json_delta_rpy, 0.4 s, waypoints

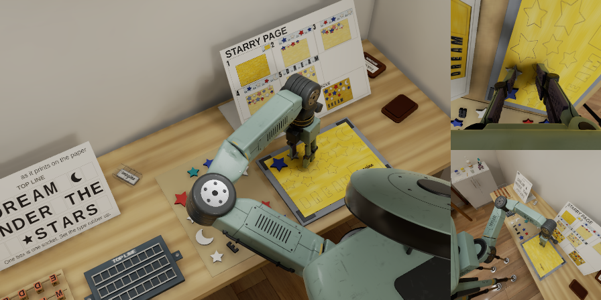R 632 -118 887, -5 -3 -100, -92 -39 6, 39. Base. Camera -101 448 2147, 54 -25 -80, -48 -88 -5

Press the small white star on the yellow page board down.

{"arm": {"position": {"x": 7.5, "y": 18.0, "z": 18.6}, "rotation": {"roll": -0.1, "pitch": 0.3, "yaw": 0.0}, "grip": 0.33}, "base": {"forward": -0.4, "left": 0.3, "turn_left": 0.0}}
